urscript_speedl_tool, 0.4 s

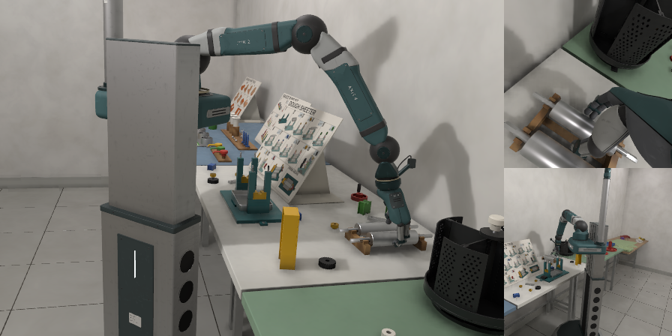R 420 484 1213, 10 84 53, 23 50 -83, 54, tips 15 13 124, 21 81 126, 4 82 125. Base. Camera 1389, 2 26 96, 100 -6 0

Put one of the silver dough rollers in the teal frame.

speedl(in_tool([-0.008, 0.022, 0.037, 0.00, 0.00, 0.00]), a=5)
rq_move(144)
set_thumb([0.000, 0.014, 0.000])
set_index([0.000, -0.012, 0.000])
set_middle([0.000, -0.006, 0.000])
set_base([0.000, 0.000, 0.000])
